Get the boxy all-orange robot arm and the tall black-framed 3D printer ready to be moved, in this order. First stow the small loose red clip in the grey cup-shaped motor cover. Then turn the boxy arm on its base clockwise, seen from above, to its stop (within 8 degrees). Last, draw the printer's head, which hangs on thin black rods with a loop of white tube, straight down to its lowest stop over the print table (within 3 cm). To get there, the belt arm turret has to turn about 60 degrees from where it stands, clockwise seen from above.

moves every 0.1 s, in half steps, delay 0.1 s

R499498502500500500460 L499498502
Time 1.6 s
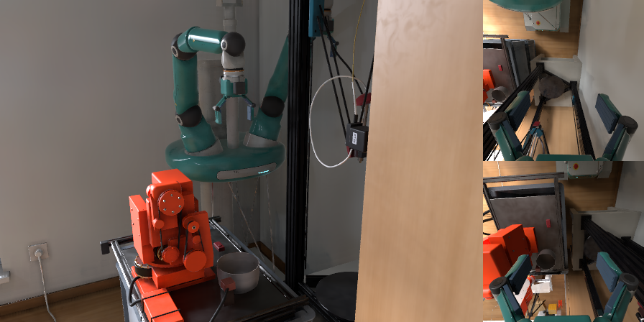C517 R491566570500600500591500543096e448510627 L569522637500600500591500542096e557501697

R497514498498500499460
R492540491497500498460
R485568486494500498500
R480586483491500496460
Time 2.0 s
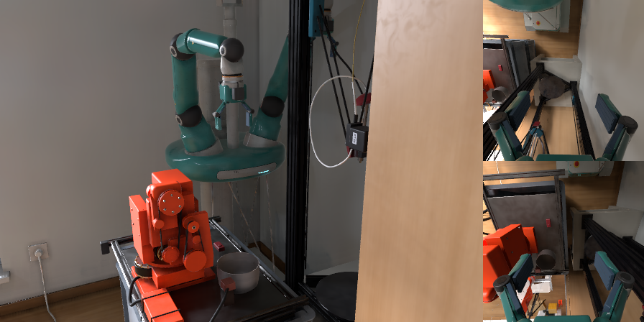C517 R490572569501600499591500543087e447510627 L569523637500600500591500542096e557501697

R477596480491500496469
R477598480491500496500
R480600480491498496500
R480600480489498494500
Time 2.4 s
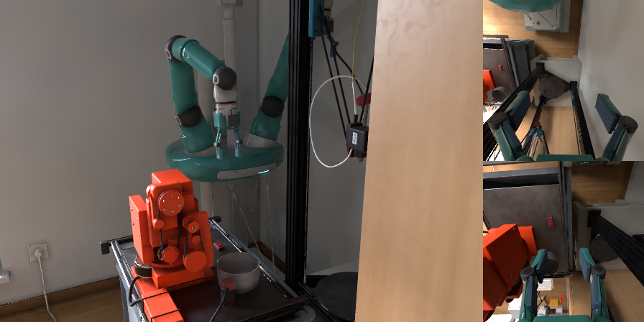C517 R485596564504600492590500543050e443513623 L569523637500600500591500542096e557501697

R478600479489500494500
R478598479491500496500
R478600479491500496500
R478600479491500496500
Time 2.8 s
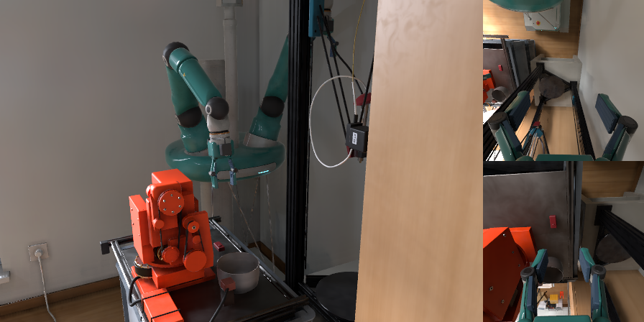C517 R481618559507599485590500543050e442519616 L569523637500600500591500542096e557501697

R477598480491500496500
R479594482491500496500
R482582484491500496500
R485566486492500497500
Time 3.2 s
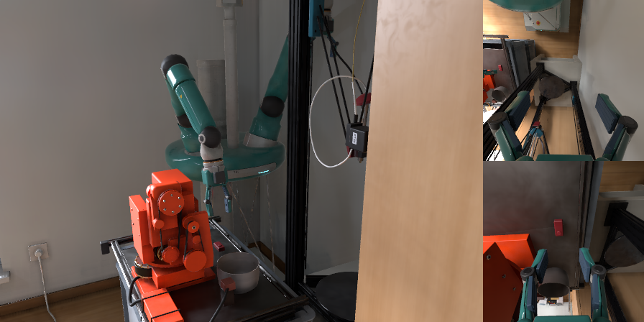C517 R477639555511597479590499543050e441529607 L569523637500600500591500542096e557501697

R492540491494500498500
R497514498
hold
hold
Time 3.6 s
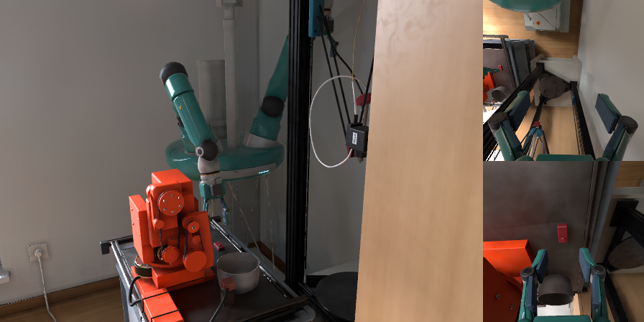C517 R476644554512597477590500543050e441533605 L569523637500600500591500542096e557501697

hold
R500498500
hold
R498496499
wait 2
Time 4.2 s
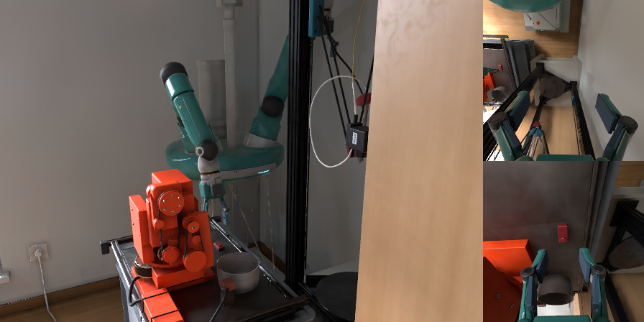C517 R475644554512597477590500543050e441533605 L569523637500600500591500542096e557501697

R500502500
R502530497
R504558495
R503566492
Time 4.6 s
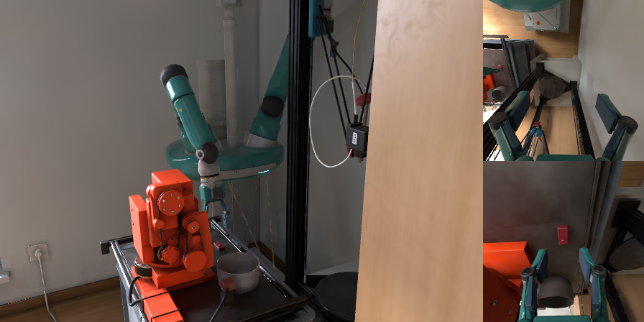C517 R476651553511597477590500543050e442538602 L569522637500600500591500542096e557501697

R503556492
R502540497
R501528498
R501514498
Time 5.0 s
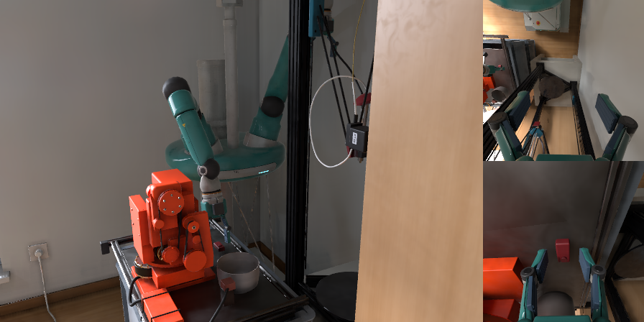C517 R476660552511597477590500543050e443544598 L569523637500600500591500542096e557501697

hold
R500496500
hold
hold
R500498500500498500460
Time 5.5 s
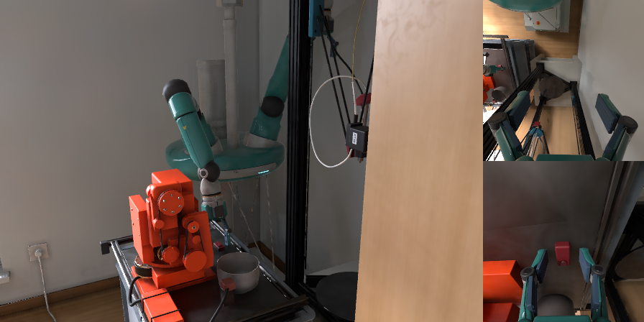C517 R477661552512597477590500543050e444546598 L569523637500600500591500542096e557501697

R500498500500498500460
R499496502500500500460
R499496502500500500460
R500498500500500500467
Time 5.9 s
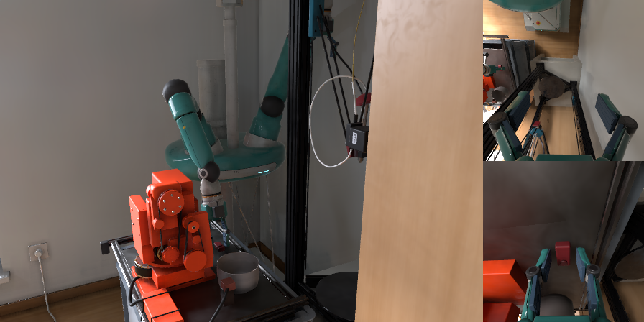C517 R477661552512597477590500544033e443546598 L569523637500600500591500542096e557501697

R500498500
R500494500
R501478498
R503458492
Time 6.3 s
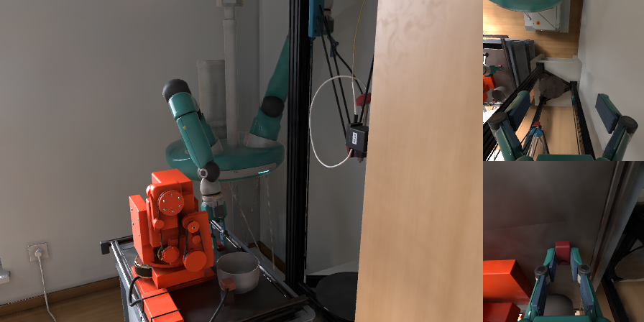C517 R477661552512597477590500544021e443545598 L569523637500600500591500542096e557501697

R505434486
R506420479
R512412464497502500500
R518416446494504498500
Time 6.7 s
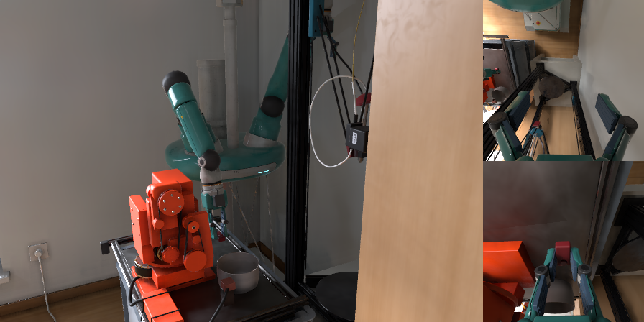C517 R478647548511597476590500544021e443537602 L569523637500600500591500542096e557501697

R523438425491508496500
R528462409485510494500
R531482398482512494500
R532492397480512493500
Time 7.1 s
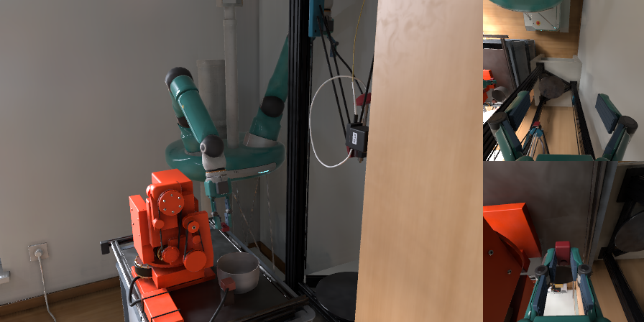C517 R482636534513595470592500539021e446538602 L569522637500600500591500542096e557501697

R531496398480512493500
R530498403482512494500
R525498416485510494500
R518498439488508496500
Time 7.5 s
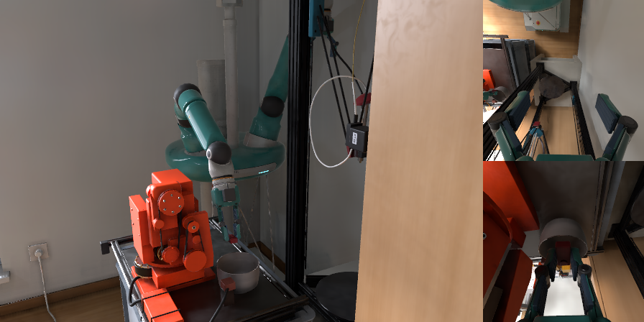C517 R490635510514589457595500530021e455556595 L569523637500600500591500542096e557501697

R508496466
R503496490496502499500
hold
R499498502
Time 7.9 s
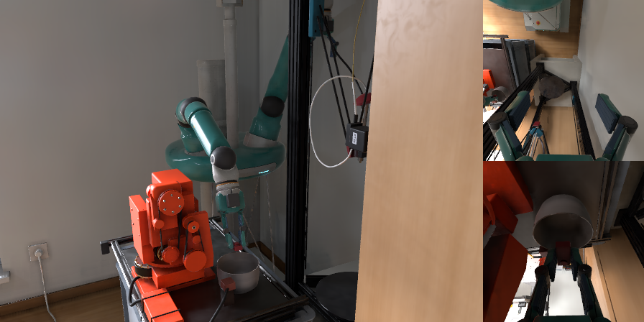C517 R491635504514587452596500528021e457560594 L569523637500600500591500542096e557501697

R500504500
R501534496
R502564494
R502576494
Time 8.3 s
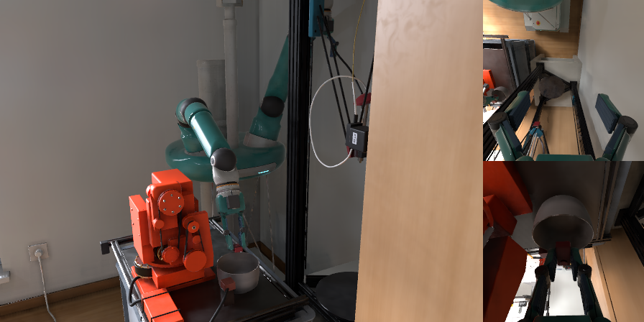C517 R492640503514587453596500528021e459567593 L569522637500600500591500542096e557501697

R500566493
R499554494
R501544496
R502534497
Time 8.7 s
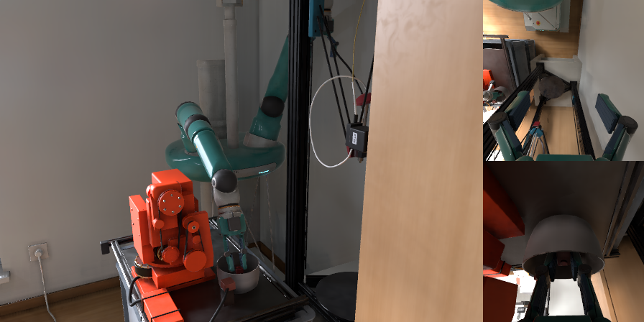C517 R492654502514587452596500528021e461579593 L569523637500600500591500542096e557501697

R501526498
R498512499
hold
hold
